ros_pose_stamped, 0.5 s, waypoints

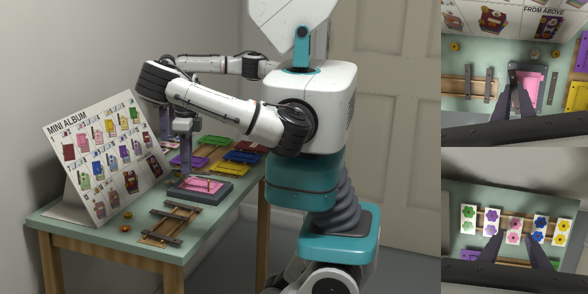R 597 -328 40, 0 0 -100, -8 -100 0, 52. L 387 19 78, 0 0 -100, 15 -99 0, 17. Base. Camera -188 1409 728, 30 -88 -36, -95 -32 0
right_pose: {position: {x: 0.5975, y: -0.3283, z: 0.0401}, orientation: {x: 0.999, y: -0.042, z: 0.001, w: 0.002}}
right_gripper: {position: 0.0523}
left_pose: {position: {x: 0.3871, y: 0.0192, z: 0.0782}, orientation: {x: 0.997, y: 0.074, z: 0.000, w: 0.001}}
left_gripper: {position: 0.0173}
base: {forward: 0.0000, left: 0.0000, turn_left: 0.000}

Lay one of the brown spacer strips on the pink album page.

right_pose: {position: {x: 0.5976, y: -0.3286, z: 0.0400}, orientation: {x: 0.999, y: -0.041, z: 0.003, w: 0.003}}
left_pose: {position: {x: 0.3726, y: 0.0122, z: 0.0702}, orientation: {x: 0.999, y: -0.042, z: 0.001, w: 0.000}}
left_gripper: {position: 0.0134}
base: {forward: -0.0006, left: 0.0000, turn_left: 0.000}
